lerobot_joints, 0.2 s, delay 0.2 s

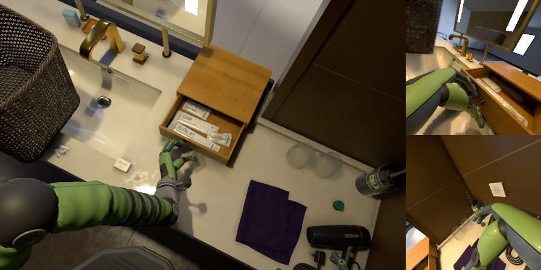R joints 1 -17 -27 142 -40 -16 75, 497 -399 261, 66 52 -53, 61 -79 -2, 118, tips 15 -28 141, 23 110 144, 6 110 144. L joints -34 54 -4 113 67 -63 28, 677 -5 47, 72 -26 -65, -41 -91 -9, 46, tips 15 -11 146, 23 -71 144, 6 -72 144. Torso joints 422. Camera 415 -125 962, 35 11 -93, 43 -90 6
{"right_j1.pos": 1.5, "right_j2.pos": -16.6, "right_j3.pos": -26.9, "right_j4.pos": 142.3, "right_j5.pos": -40.2, "right_j6.pos": -16.0, "right_j7.pos": 74.9, "right_grip.pos": 100, "right_thumb_x.pos": 15.1, "right_thumb_y.pos": -27.7, "right_thumb_z.pos": 140.8, "right_index_x.pos": 23.2, "right_index_y.pos": 110.2, "right_index_z.pos": 143.8, "right_middle_x.pos": 6.2, "right_middle_y.pos": 110.4, "right_middle_z.pos": 143.8, "left_j1.pos": -34.0, "left_j2.pos": 54.2, "left_j3.pos": -4.2, "left_j4.pos": 113.0, "left_j5.pos": 66.5, "left_j6.pos": -62.6, "left_j7.pos": 28.3, "left_grip.pos": 39, "left_thumb_x.pos": 14.8, "left_thumb_y.pos": -10.6, "left_thumb_z.pos": 146.2, "left_index_x.pos": 23.3, "left_index_y.pos": -70.6, "left_index_z.pos": 143.9, "left_middle_x.pos": 6.4, "left_middle_y.pos": -71.8, "left_middle_z.pos": 144.0, "t1.pos": 422.1}

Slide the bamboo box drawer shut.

{"right_j1.pos": 1.4, "right_j2.pos": -16.6, "right_j3.pos": -26.9, "right_j4.pos": 142.3, "right_j5.pos": -40.3, "right_j6.pos": -16.0, "right_j7.pos": 74.9, "right_grip.pos": 100, "right_thumb_x.pos": 15.1, "right_thumb_y.pos": -27.7, "right_thumb_z.pos": 140.8, "right_index_x.pos": 23.2, "right_index_y.pos": 110.1, "right_index_z.pos": 143.8, "right_middle_x.pos": 6.2, "right_middle_y.pos": 110.4, "right_middle_z.pos": 143.8, "left_j1.pos": -30.3, "left_j2.pos": 58.4, "left_j3.pos": -5.5, "left_j4.pos": 99.0, "left_j5.pos": 67.4, "left_j6.pos": -56.5, "left_j7.pos": 19.5, "left_grip.pos": 39, "left_thumb_x.pos": 14.9, "left_thumb_y.pos": -10.4, "left_thumb_z.pos": 146.2, "left_index_x.pos": 23.4, "left_index_y.pos": -71.1, "left_index_z.pos": 144.0, "left_middle_x.pos": 6.3, "left_middle_y.pos": -71.9, "left_middle_z.pos": 144.0, "t1.pos": 422.1}
